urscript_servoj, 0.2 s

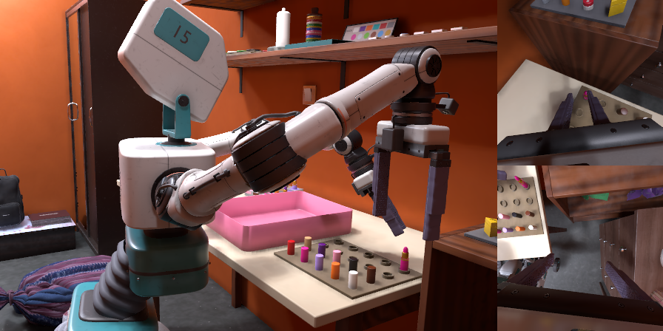R joints 156 64 -129 82 -68 115 -167, 389 -470 246, 0 0 -100, 0 -100 0, 128. L joints 107 -7 -100 54 100 -57 19, 614 -167 117, 41 -39 -83, -69 -72 0, 35. Torso joints 214. Base. Camera -87 -1075 463, 30 94 -17, 95 -30 2
servoj([2.7144, 1.1148, -2.2560, 1.4250, -1.1835, 2.0100, -2.9102]) # right
rq_move(0) # right
servoj([1.8661, -0.1265, -1.7524, 0.9453, 1.7476, -1.0019, 0.3395]) # left
rq_move(186) # left
set_torso([0.214])
set_base([0.000, 0.000, 0.0000])

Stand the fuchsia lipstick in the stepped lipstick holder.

servoj([1.8279, -0.2006, -1.7572, 0.8535, 1.7454, -0.9747, 0.2964]) # left
